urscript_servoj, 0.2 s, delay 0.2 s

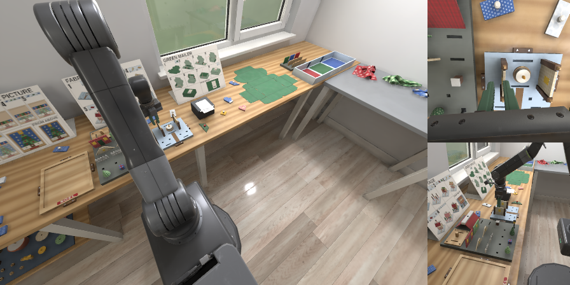R joints 4 44 85 0 51 -10, 570 -97 106, 0 0 -100, 11 -99 0, 15. Torso joints 433. Base. Camera -106 -41 706, 51 -33 -80, -54 -84 0
servoj([0.0616, 0.7730, 1.4788, -0.0005, 0.8852, -0.1752])
rq_move(220)
set_torso([0.433])
set_base([0.000, 0.000, 0.0000])

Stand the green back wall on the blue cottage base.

servoj([-0.0210, 0.7754, 1.4307, 0.0004, 0.9342, -0.4063])
rq_move(209)
set_base([0.000, 0.000, -0.0001])
